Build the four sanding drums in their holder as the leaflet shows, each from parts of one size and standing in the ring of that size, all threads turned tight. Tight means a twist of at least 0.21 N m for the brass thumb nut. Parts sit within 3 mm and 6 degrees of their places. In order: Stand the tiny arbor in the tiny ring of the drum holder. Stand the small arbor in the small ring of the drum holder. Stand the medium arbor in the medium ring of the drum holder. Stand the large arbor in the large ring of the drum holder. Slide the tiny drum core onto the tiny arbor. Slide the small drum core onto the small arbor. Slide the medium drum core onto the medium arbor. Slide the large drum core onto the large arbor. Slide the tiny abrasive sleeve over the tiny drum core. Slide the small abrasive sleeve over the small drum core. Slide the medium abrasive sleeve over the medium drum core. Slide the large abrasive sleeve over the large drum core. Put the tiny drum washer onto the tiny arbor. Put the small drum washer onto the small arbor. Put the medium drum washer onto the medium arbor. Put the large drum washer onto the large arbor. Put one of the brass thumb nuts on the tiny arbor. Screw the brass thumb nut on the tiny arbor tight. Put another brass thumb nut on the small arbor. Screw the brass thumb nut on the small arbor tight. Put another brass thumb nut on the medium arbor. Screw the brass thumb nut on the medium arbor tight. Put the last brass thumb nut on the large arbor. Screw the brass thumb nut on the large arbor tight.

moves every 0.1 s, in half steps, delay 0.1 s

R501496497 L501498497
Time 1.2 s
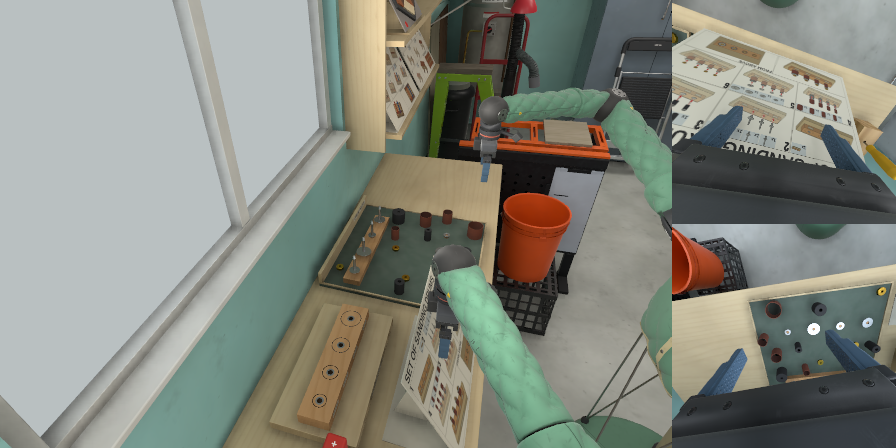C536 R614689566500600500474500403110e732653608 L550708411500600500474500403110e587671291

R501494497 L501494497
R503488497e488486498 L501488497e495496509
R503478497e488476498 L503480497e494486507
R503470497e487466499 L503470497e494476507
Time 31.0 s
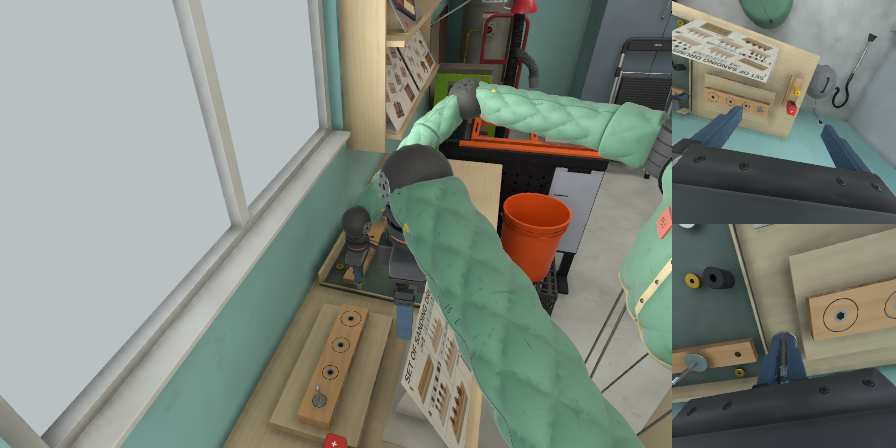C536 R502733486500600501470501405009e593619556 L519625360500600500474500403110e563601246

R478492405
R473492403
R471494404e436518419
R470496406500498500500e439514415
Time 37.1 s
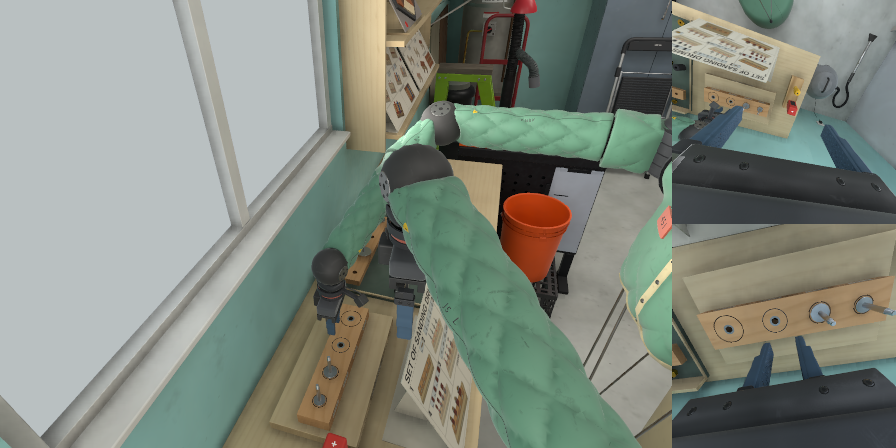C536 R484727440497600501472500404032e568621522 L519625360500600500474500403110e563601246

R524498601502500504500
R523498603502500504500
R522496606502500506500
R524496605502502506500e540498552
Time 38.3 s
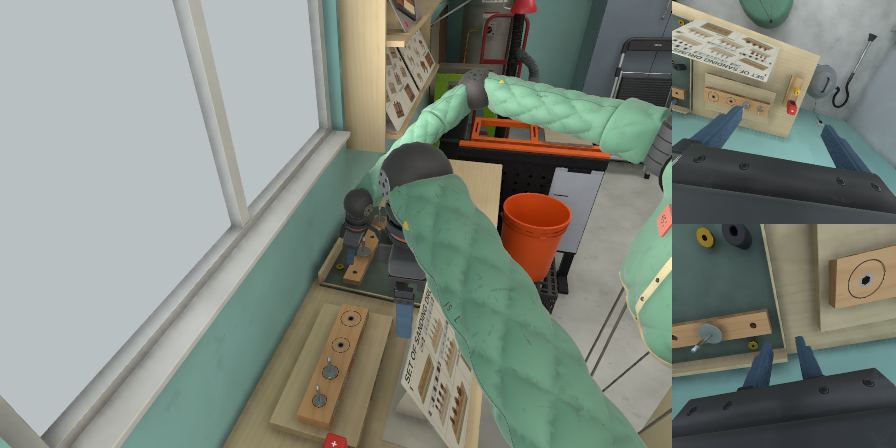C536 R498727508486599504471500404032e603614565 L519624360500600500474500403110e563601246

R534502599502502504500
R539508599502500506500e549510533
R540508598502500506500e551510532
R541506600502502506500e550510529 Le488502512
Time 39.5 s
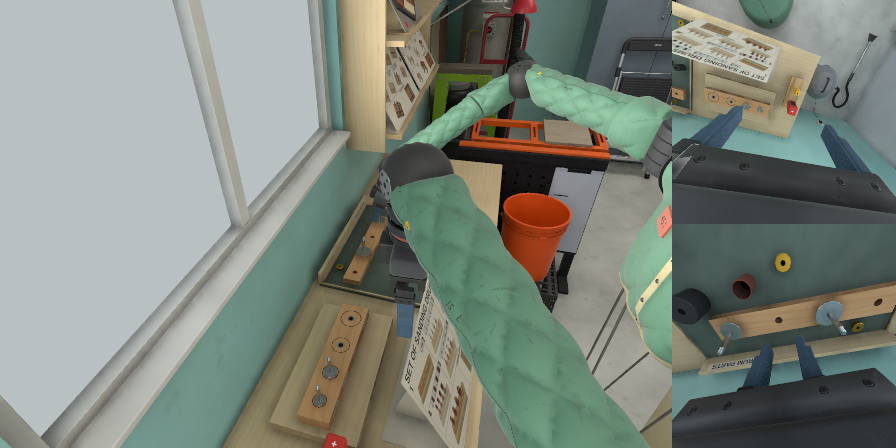C536 R523733572475597508469500405032e646618588 L519624360500600500474500403110e563601246

R534506579502502504500e525512507
R530504570502502506500e522512506
R524502555e510510502
R517500539502500504500
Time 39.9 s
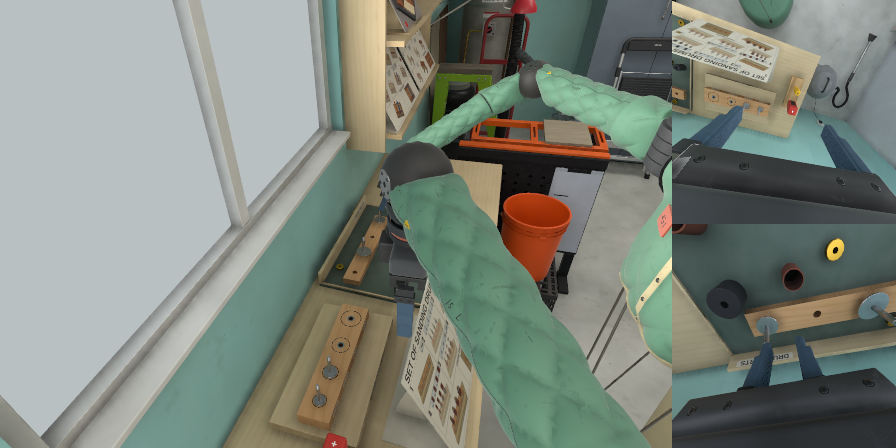C536 R530736591472596509469500405032e656620591 L519624360500600500474500403110e563601246

R512498523
R508498509
R503496501
hold
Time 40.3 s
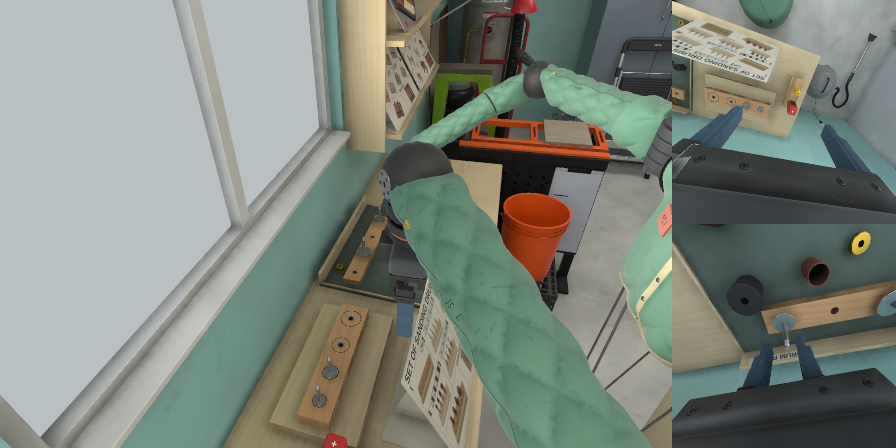C536 R532736597471595509469500405032e660621592 L519624360500600500474500403110e563601246

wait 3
R502494495
R501494493
hold
hold
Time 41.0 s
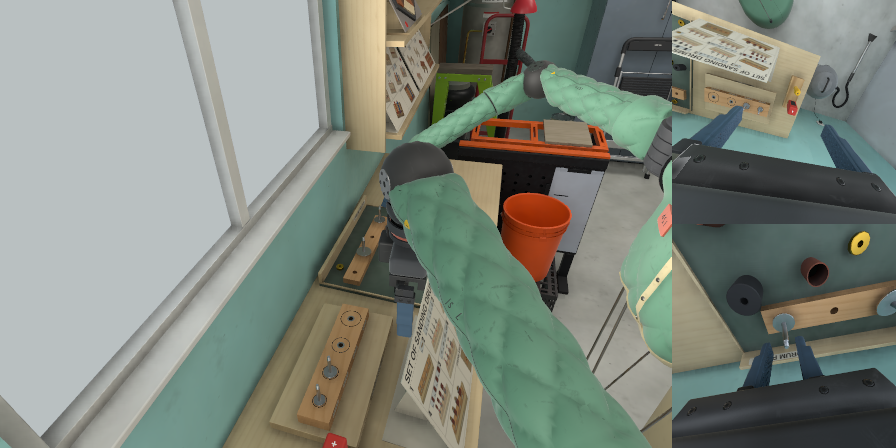C536 R532736597471595509469500405032e660621592 L519624360500600500474500403110e563601246

R501496497
hold
R497508499
R494522501
R487540501
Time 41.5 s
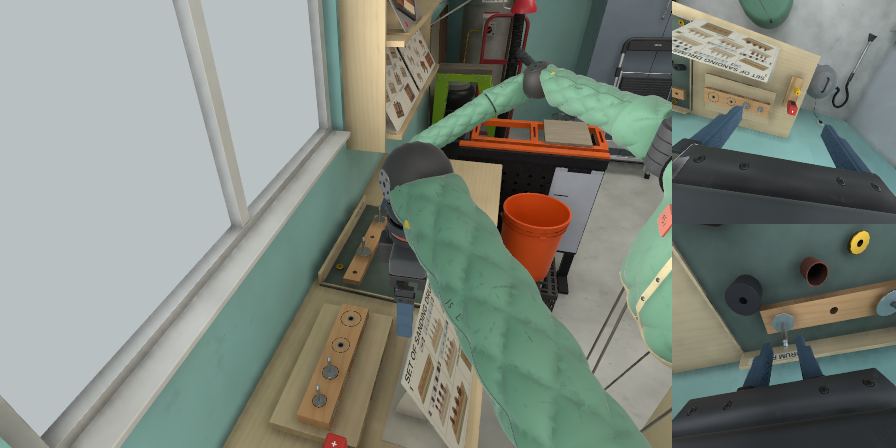C536 R532737597471595509469500405032e659621591 L519624360500600500474500403110e563601246

R484552503
R484554503
R486548504
R489532500e454520485
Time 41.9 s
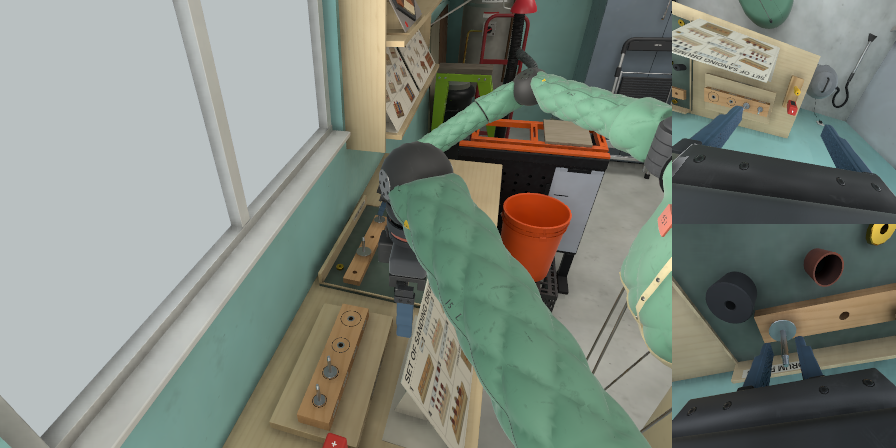C536 R528748598471595509469500405032e652626589 L519624360500600500474500403110e563601246

R496520500
R497508499
hold
hold
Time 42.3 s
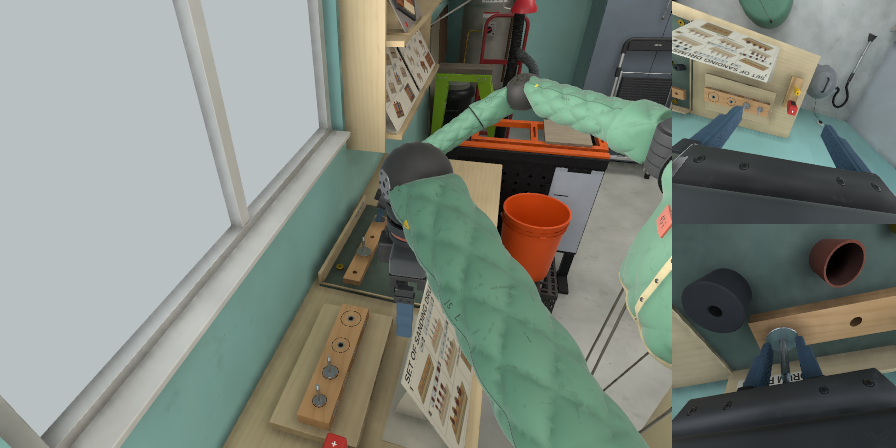C536 R526755598471595509469500405032e647628588 L519624360500600500474500403110e563601246

R502496499500500500468
hold
hold
hold
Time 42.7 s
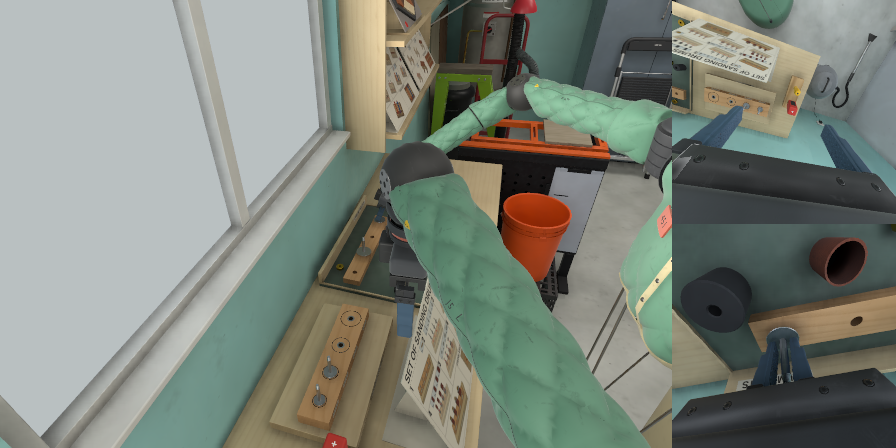C536 R526755599471595509469500405010e647629588 L519624360500600500474500403110e563601246

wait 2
R503488497
R503476497
R501464497
R501456493502502499500
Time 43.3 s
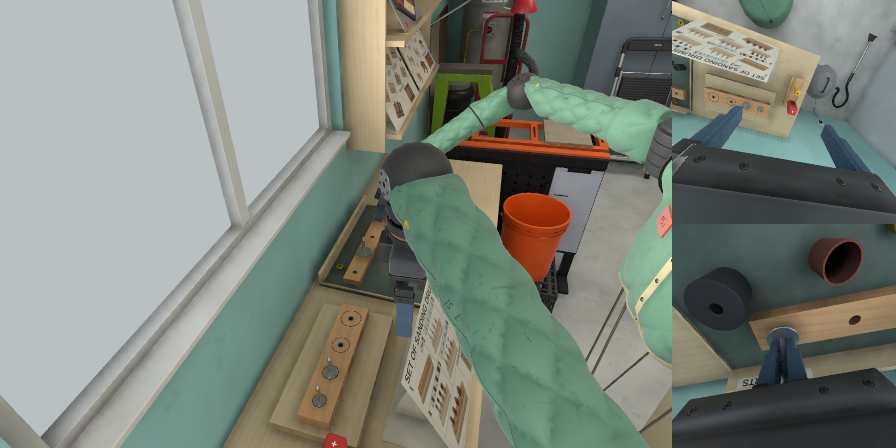C536 R526753598471595509469500405009e648628588 L519624360500600500474500403110e563601246

R499454472502514499500
R498454446500526500500
R496458421500542500500e480500494
R495466408500556500500e472514490
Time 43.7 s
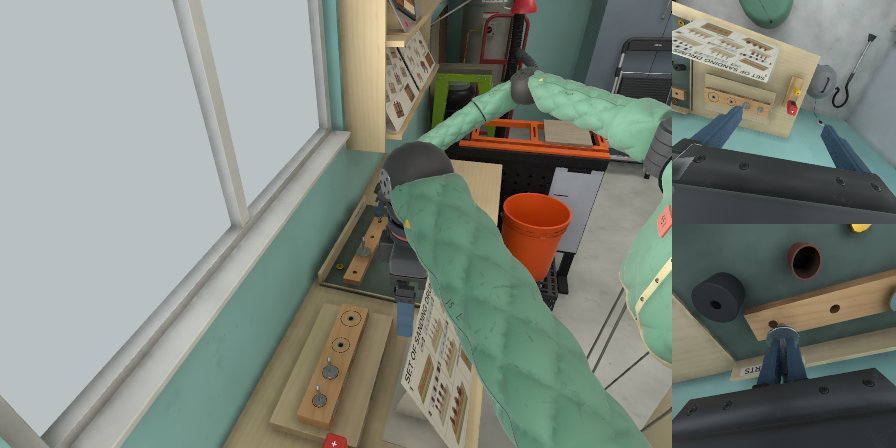C536 R526745595472595512462500408009e650624589 L519624360500600500474500403110e563601246

R496472399500566500500e461526486
R497474397500572500500
R496476399500574500500
R495476398500576500500
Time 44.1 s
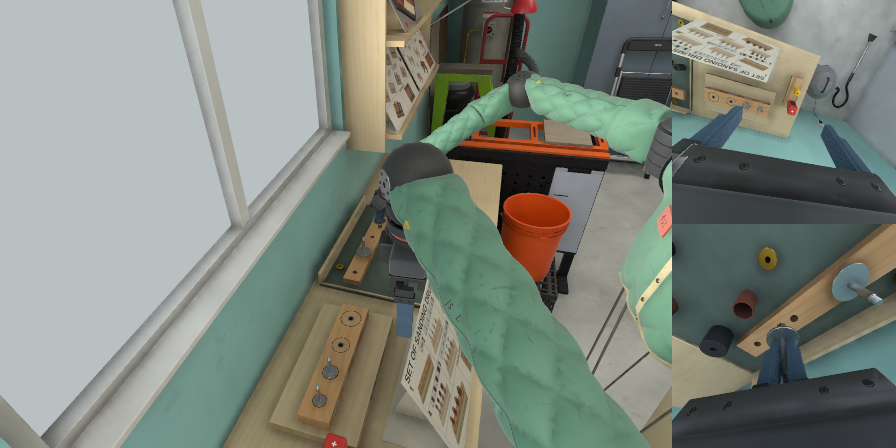C536 R525738572481595524422500438009e645626587 L519624360500600500474500403110e563601246

R494478396500576500500
R494480396500576500500
R491482395500576500500e405514452
R489484396500576500500e405514447
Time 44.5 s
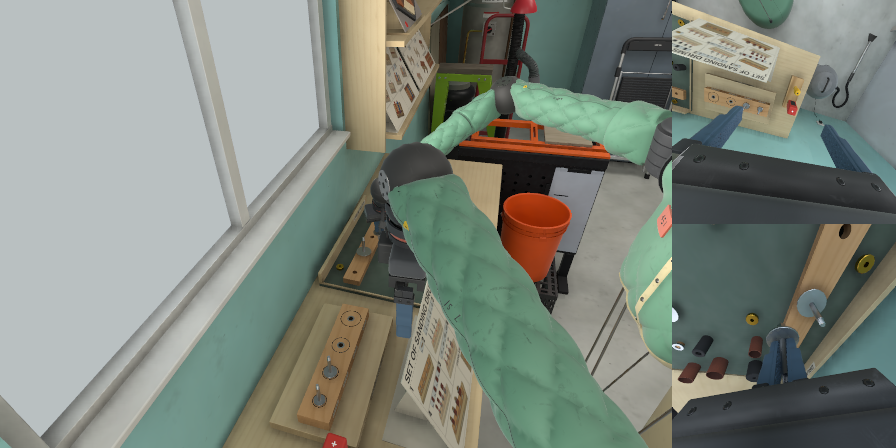C536 R523734549497595531400500491009e630628581 L519624360500600500474500403110e563601246

R483486396500574500500
R481488395500574500500
R478490394500576500500
R476492399501576502500
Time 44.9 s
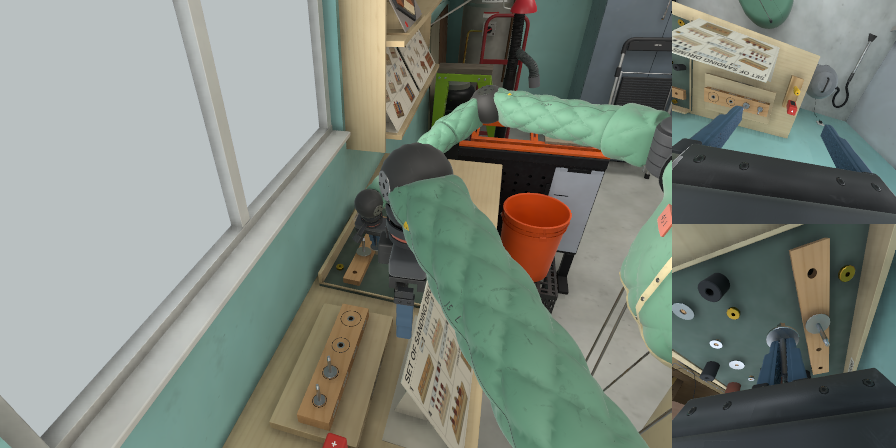C536 R519731526515595528412501547009e613631571 L519625360500600500474500403110e563600245

R472494396501576502500e425530437
R470496395500576500500e428528435
R467498399498574501500
R465496395499576503500
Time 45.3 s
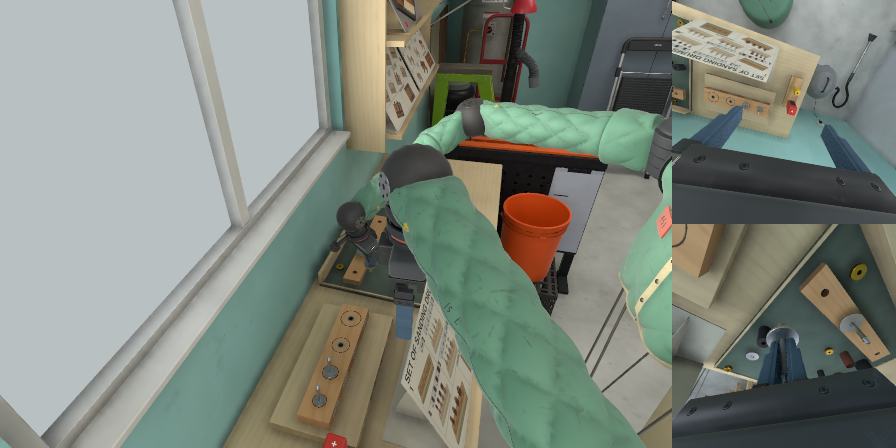C536 R513731503528595516451500587009e599637560 L519625360500600500474500403110e563601246

R465496400501574502500
R464498398500576500500
R464498396500576500500
R463498400501574502500
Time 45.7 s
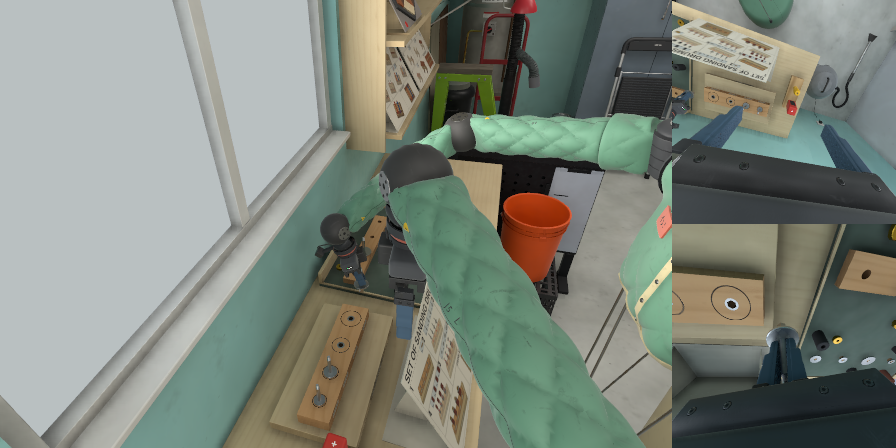C536 R504731480532595498507500600009e589643549 L519625360500600500474500403110e563601246

R462498397499576503500e460524443
R461498401498574501500
R462502407500574500500
R466508412501576502500
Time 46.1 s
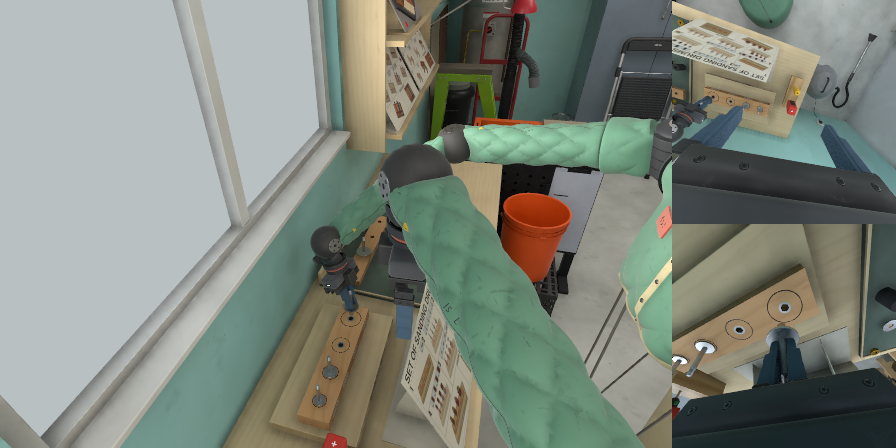C536 R495731457526595481559500581009e582647539 L519624360500600500474500403110e563601246

R471512428501570502500
R477514447499562503500
R486516467499548503500
R494516485500534500500
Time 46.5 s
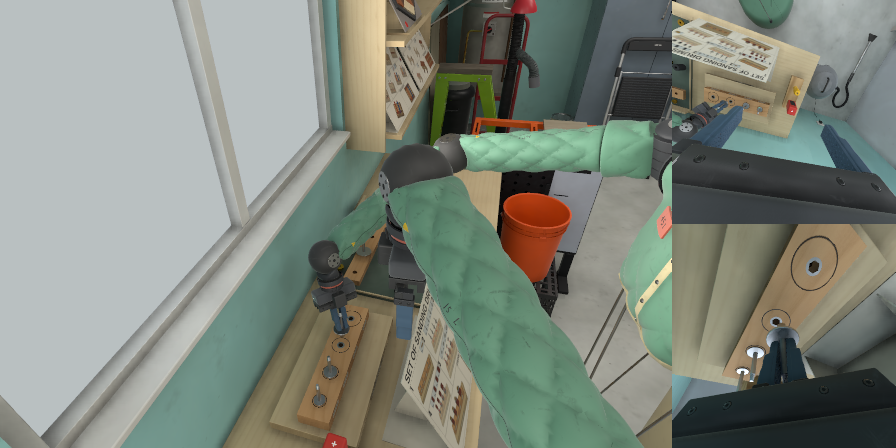C536 R488734440513595472592500540009e579651533 L519625360500600500474500403110e563601246

R498510496500518500500
hold
hold
hold
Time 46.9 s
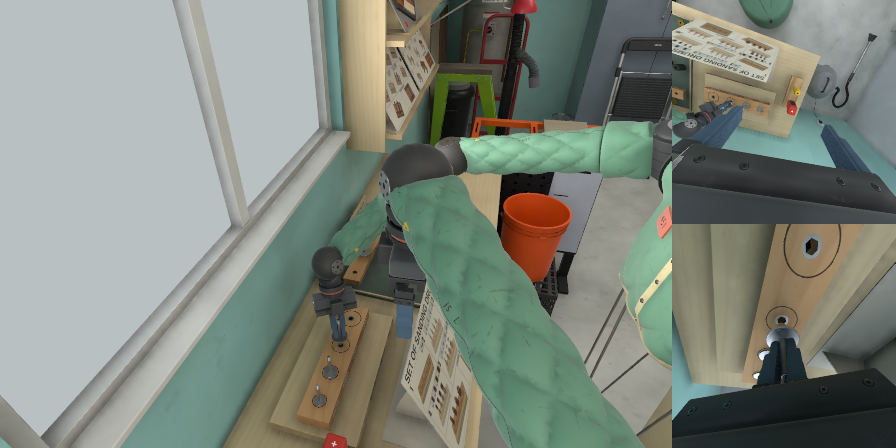C536 R487737438508595470597500524009e579653532 L519624360500600500474500403110e563601246

hold
hold
R504496505
R505496507
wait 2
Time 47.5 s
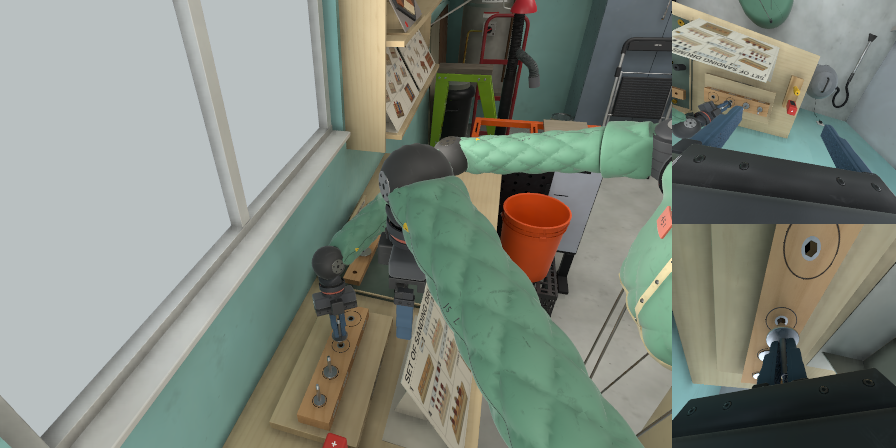C536 R487737439508595470597500525009e579653533 L519625360500600500474500403110e563601246

hold
R503498501
R503500501
R502504499498500501500
R503506501
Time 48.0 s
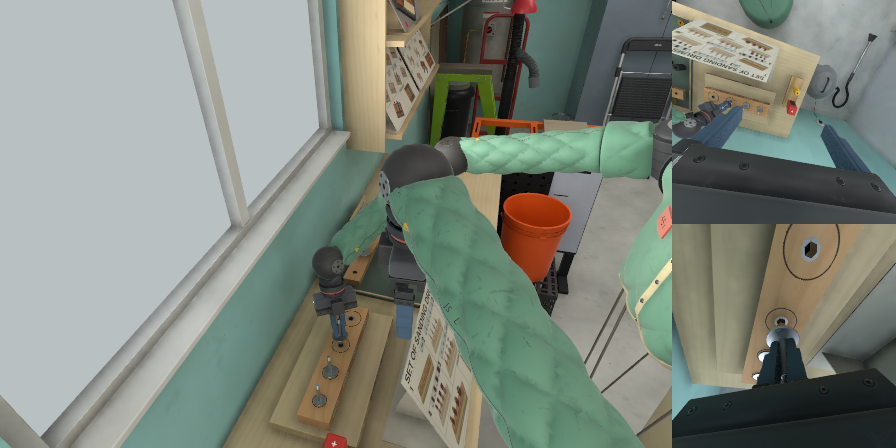C536 R487738439508595470597500525009e579653533 L519625360500600500474500403110e563601246

R503508501
R503506501
R503508501
R503508503
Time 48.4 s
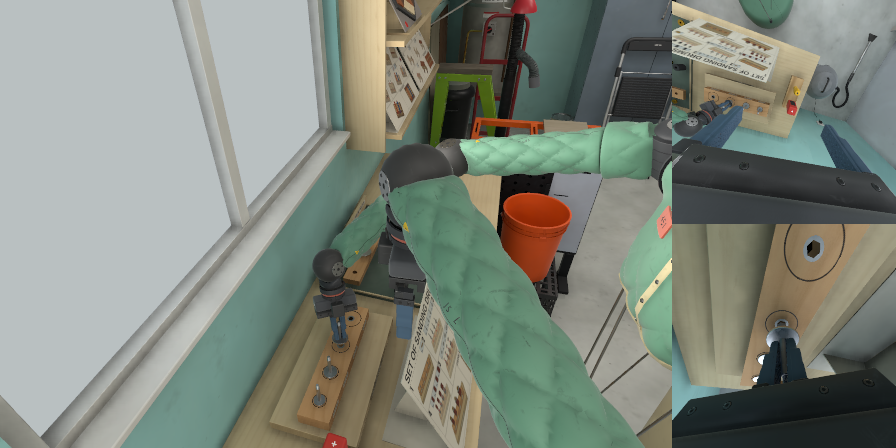C536 R487740438508595469597500525009e580655532 L519625360500600500474500403110e563601246

R503508501
R503508501
R503508501
R503508501
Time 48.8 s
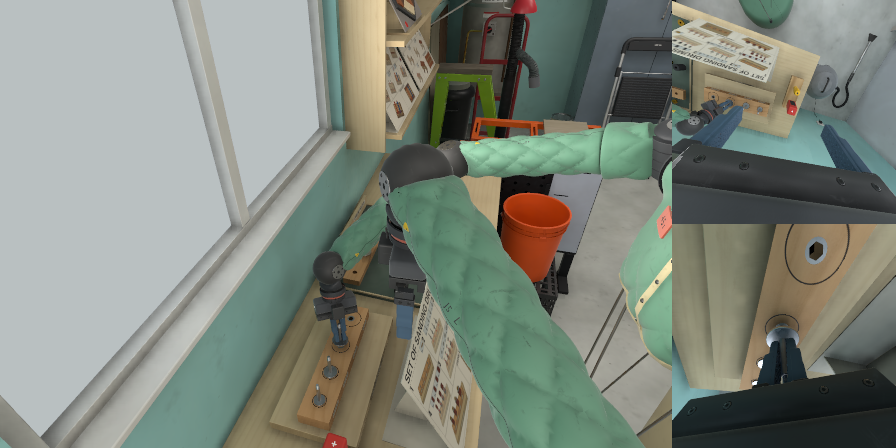C536 R487742439508595469597500525009e580656532 L519625360500600500474500403110e563601246

R503508501
R503506501
R503506501
R503506501
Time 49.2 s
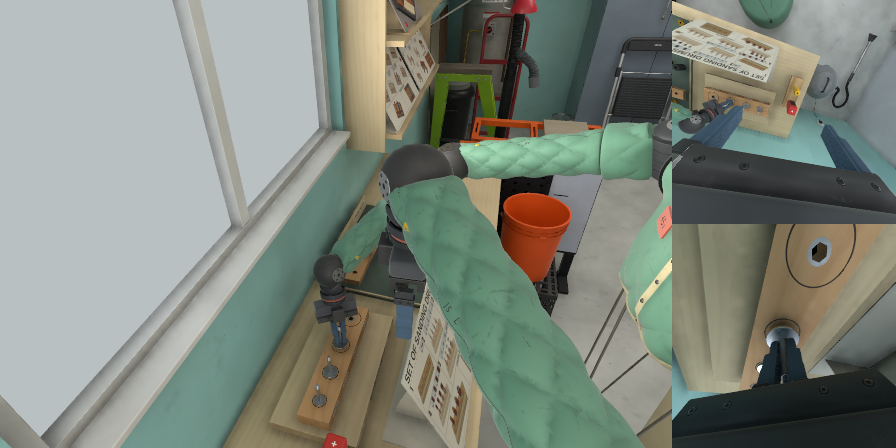C536 R487745439508595469597500525009e580657531 L519625360500600500474500403110e563601246

R503508501
R503508501
R503506501
hold
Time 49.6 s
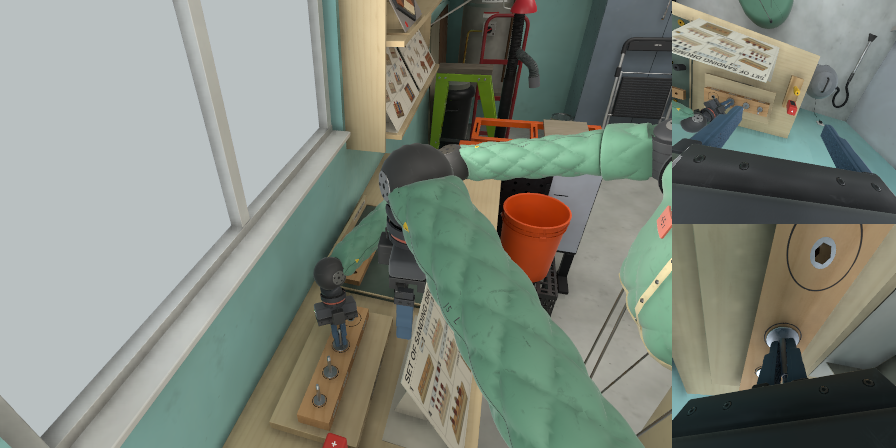C536 R487747439508595469597500525009e580659530 L519625360500600500474500403110e563601246

hold
hold
R503496501
hold
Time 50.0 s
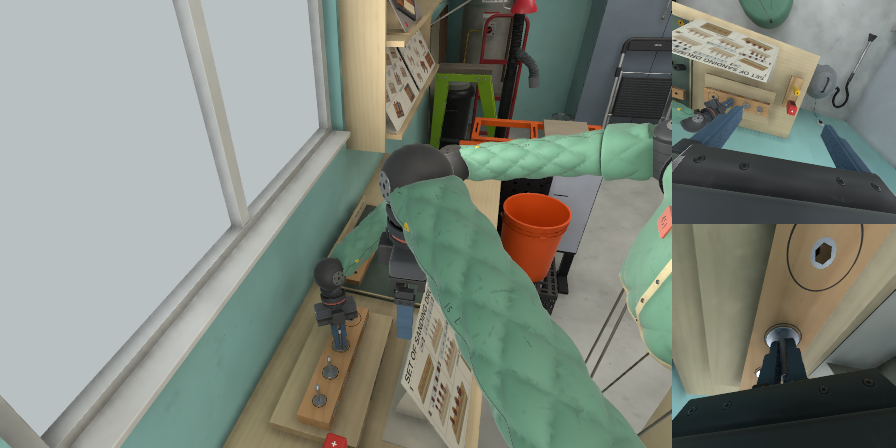C536 R487747439508595470597500525009e580659530 L519624360500600500474500403110e563601246

hold
hold
R503498501500500500517
hold
hold
